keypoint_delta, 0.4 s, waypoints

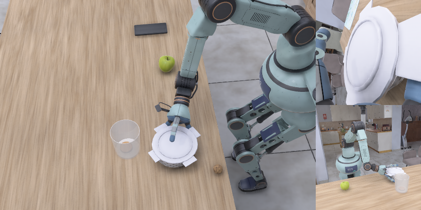R 14 1223 821, -20 35 -92, 8 94 34, 142, tips 0 -82 147, 72 42 147, -71 41 147. Camera 2040, -3 77 64, 100 4 0

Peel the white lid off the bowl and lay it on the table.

R511501543500490503497493493t500500500i499500500m500500500
